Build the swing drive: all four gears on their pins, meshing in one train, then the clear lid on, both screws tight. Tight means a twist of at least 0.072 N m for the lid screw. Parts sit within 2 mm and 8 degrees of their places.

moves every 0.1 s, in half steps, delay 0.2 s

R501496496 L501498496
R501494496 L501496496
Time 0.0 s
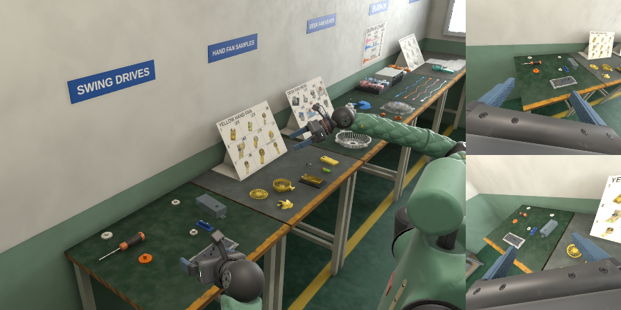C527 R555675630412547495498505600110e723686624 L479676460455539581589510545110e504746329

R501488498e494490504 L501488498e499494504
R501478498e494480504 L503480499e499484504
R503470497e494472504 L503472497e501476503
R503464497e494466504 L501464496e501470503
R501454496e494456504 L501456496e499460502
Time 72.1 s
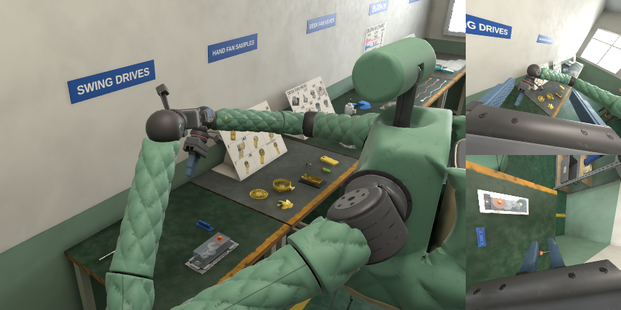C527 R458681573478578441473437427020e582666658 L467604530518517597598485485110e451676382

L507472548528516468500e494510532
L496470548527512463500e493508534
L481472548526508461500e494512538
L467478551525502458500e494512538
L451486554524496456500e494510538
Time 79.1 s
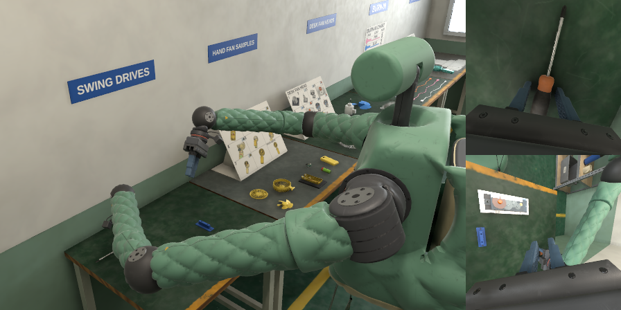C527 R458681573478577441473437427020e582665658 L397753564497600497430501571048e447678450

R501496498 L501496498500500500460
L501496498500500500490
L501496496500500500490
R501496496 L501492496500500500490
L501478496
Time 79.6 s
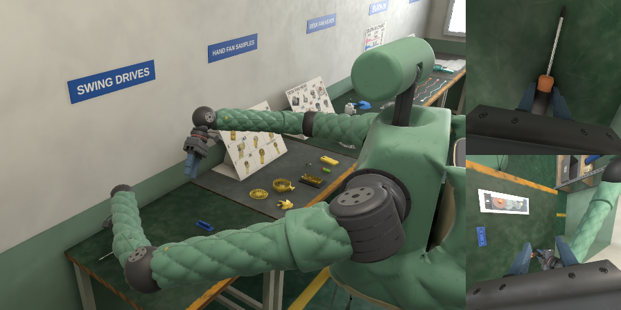C527 R458681573478578441473437427048e582665658 L397753565497600497430500571030e447678450

R500496494501500498500 L503456499
L510434497504498500500
L521416495508496497500
L543416493516490491500e491490468
L565422493524486488500e495504448
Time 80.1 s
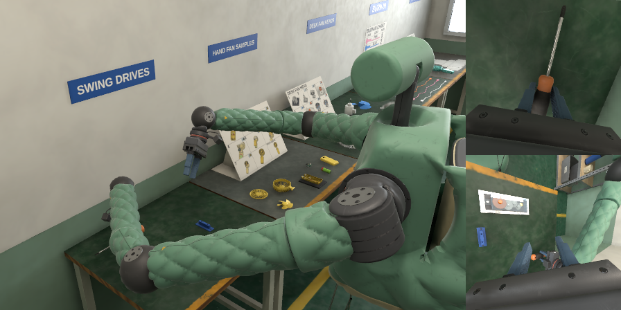C527 R458681572478578441473438427048e581665657 L398742564497600499429499571030e445676447

L584432490532482485500
L594440490536480480500
L599442489539480479500
L601444490537480476500
L601442490536480473500
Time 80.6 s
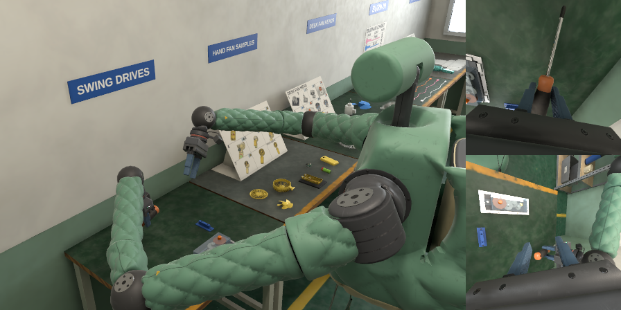C527 R458681572478578441473438427048e581665658 L419723563508596526418492557030e445679428

L598442491536482473500e529548443
L596442491536484473500
L588446489532486474500
L566460490523488479500
L545472494516492487500
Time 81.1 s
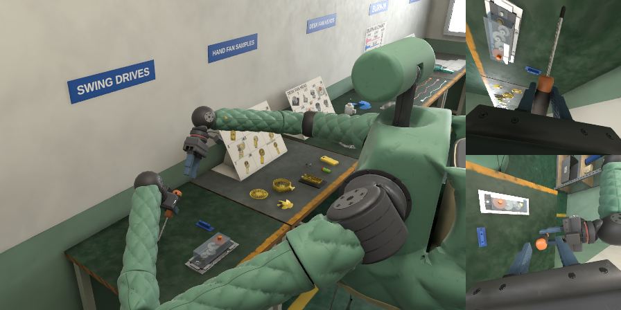C527 R458681572478578441473438427048e581665658 L447706560522577560408497538030e453694405

L522484498509498493500
hold
hold
hold
hold
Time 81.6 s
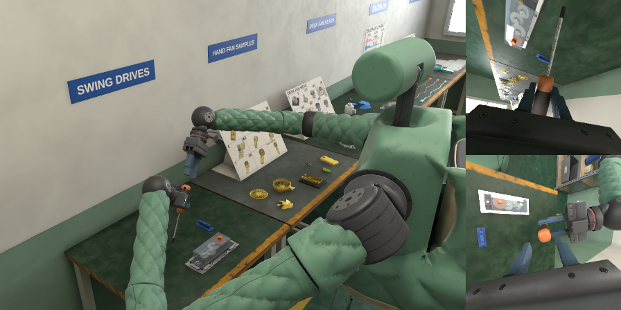C527 R458681572478578441473438427048e581665657 L453703559525570566406500535030e456697402

hold
R502496494
R500496494
hold
R501496496
hold
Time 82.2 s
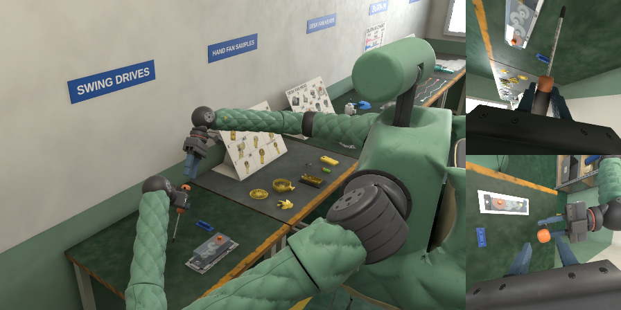C527 R458681572478578441473438427048e581665657 L453703559525570566406500535030e456697402

hold
R498510488499498502500
R493524480497496503500
R490536470
R488542465
R487542463499500502500
R489540463 L501496496
